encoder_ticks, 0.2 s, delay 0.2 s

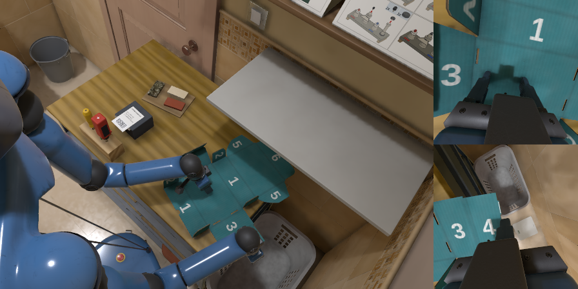R joints 2 9 89 -1 -85 -5, 536 -238 34, 22 -3 -98, 5 -100 4, 0. L joints -20 7 87 -6 -79 23, 520 82 18, 28 1 -96, 4 -100 0, 66. Torso joints 775. Base. Camera 212 -401 1241, 31 43 -85, 87 -49 7
2071,2146,3060,2032,1081,1991,0,1825,2131,3038,1978,1146,2304,66,775,0,0,2048

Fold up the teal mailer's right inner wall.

1967,2152,3104,1888,1018,2064,0,1828,2134,3013,1983,1165,2303,66,774,0,0,2048
